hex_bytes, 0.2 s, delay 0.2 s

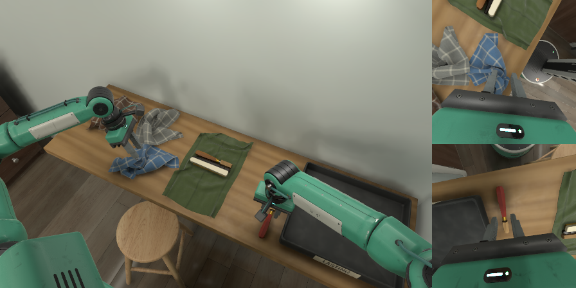R 170 854 376, 0 100 0, -90 0 43, 30. L -263 805 572, 32 94 -15, -13 -11 -99, 31. Base. Camera 927, 0 80 60, 100 0 0

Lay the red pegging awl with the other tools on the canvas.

7FD7ED889803802820BB3800800800800800800B76800800800
